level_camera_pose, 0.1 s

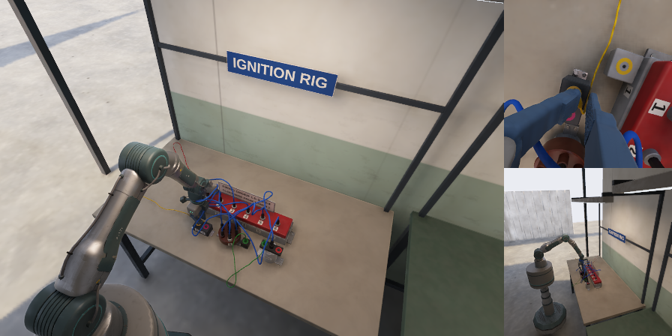R -224 1121 757, 1 100 0, 43 -1 90, 14. Base. Camera 1179, 1 71 70, 100 -2 0
R444780439501600500543499590014 B500500500

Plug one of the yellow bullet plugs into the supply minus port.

R444781439500600500543500590014
